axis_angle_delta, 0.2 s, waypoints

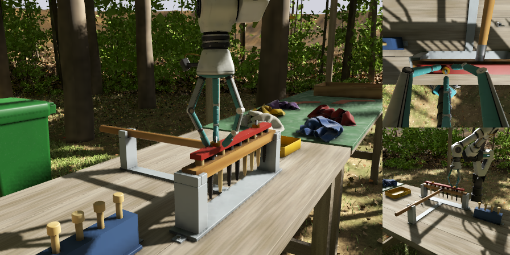R 360 -488 176, 0 0 -100, -99 -14 0, 32, tips 0 -22 199, 19 11 200, -19 11 200. Base. Camera 636 206 369, -29 -93 -21, -95 30 -1

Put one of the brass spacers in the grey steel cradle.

position: 0.0 0.0 -0.1; rotation: -0.44 -0.64 -0.63 0.1; gripper: 3.0; thumb: 0.0 0.3 0.0; index: -0.2 -0.1 0.0; middle: 0.2 -0.1 0.0
